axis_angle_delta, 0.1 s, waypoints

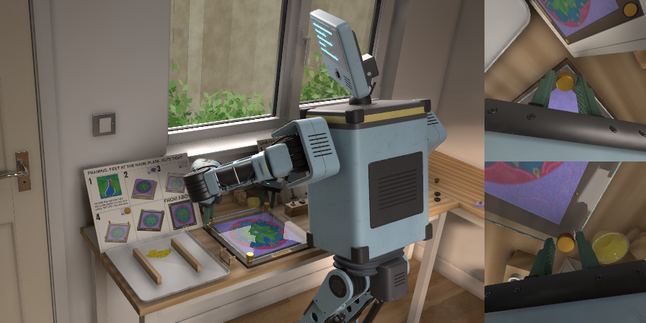R 481 -7 50, 1 0 -100, 79 61 1, 34. L 480 277 51, 0 0 -100, 61 -79 0, 34. Base. Camera -1055 1233 1051, 75 -54 -38, -55 -83 8

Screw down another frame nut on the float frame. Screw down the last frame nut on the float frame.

right position: 0.0 -0.1 0.0; rotation: 0.00 0.00 1.00 28.0
left position: -0.1 0.0 -0.1; rotation: 0.00 0.00 1.00 27.9
base: 0.0 0.0 0.0
